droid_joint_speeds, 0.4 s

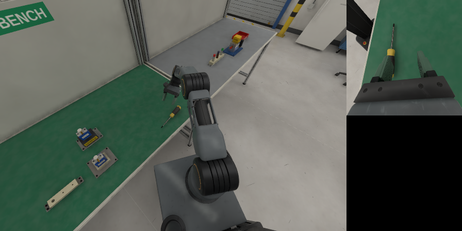R joints 6 65 60 26 93 25, 560 35 92, -50 49 -71, 64 76 8, 58. Torso joints 540. Base. Camera 10 148 737, 55 -15 -82, -26 -97 0

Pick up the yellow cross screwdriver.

[0.35, 0.43, -0.51, 0.25, 0.62, 0.26, 0.38, 0.000, 0.000, 0.000, 0.000]
